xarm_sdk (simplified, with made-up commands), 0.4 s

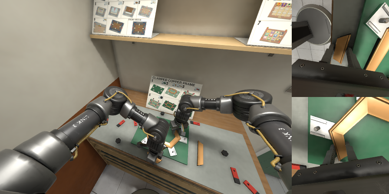R 525 -169 35, 0 0 -100, -26 96 0, 30. L 348 -16 24, 0 0 -100, 93 -36 0, 39. Base. Camera 134 9 690, 76 8 -65, 10 -99 0
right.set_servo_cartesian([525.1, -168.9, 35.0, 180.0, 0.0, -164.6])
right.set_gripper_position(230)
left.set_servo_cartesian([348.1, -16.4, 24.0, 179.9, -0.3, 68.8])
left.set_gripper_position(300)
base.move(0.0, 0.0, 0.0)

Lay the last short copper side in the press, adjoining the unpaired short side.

right.set_servo_cartesian([525.4, -169.9, 34.9, 180.0, -0.1, -164.6])
right.set_gripper_position(331)
left.set_servo_cartesian([348.2, -16.4, 23.9, 179.9, -0.3, 68.7])
left.set_gripper_position(0)
